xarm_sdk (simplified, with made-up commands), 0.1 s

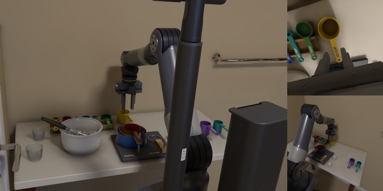R 578 -68 940, -1 0 -100, -16 -99 0, 31. Base. Camera -577 593 1491, 79 -51 -35, -52 -85 7
arm.set_servo_cartesian([577.8, -68.1, 939.8, 179.8, 0.5, -8.9])
arm.set_gripper_position(239)
base.move(0.0, 0.0, 0.0)

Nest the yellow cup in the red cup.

arm.set_servo_cartesian([577.6, -67.5, 923.1, 179.8, 0.5, -8.9])
arm.set_gripper_position(232)
